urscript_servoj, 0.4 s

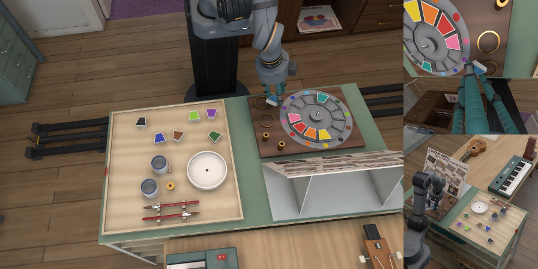R joints -18 10 17 127 13 46 -59, 475 167 78, -4 26 -96, 57 -78 -24, 44. Torso joints 688. Base. Camera 1062 -107 880, -50 -1 -87, 10 99 -7
servoj([-0.3208, 0.1770, 0.2917, 2.2201, 0.2261, 0.7946, -1.0234])
rq_move(167)
set_torso([0.688])
set_base([0.000, 0.000, 0.0000])

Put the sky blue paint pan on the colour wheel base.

servoj([-0.4801, 0.2157, 0.3508, 2.2285, 0.6153, 0.6856, -0.7441])
rq_move(246)
